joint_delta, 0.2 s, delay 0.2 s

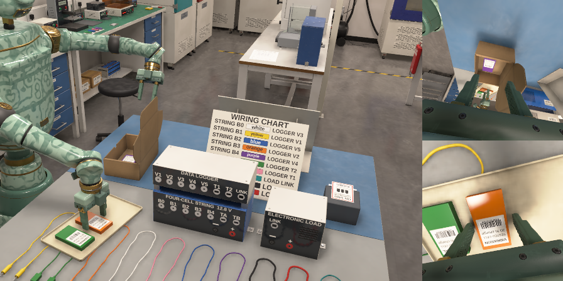R joints 86 42 -112 55 122 -74 48, 564 -404 24, 0 0 -100, 27 96 0, 72. L joints 81 49 -72 87 135 -89 -30, 529 195 217, 1 -58 -81, 100 0 1, 50. Torso joints 352. Base. Camera 1114 -1379 893, -16 87 -46, 98 21 5

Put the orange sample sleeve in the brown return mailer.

R496496496492502507495460 L500500500499500500499500 B500500500
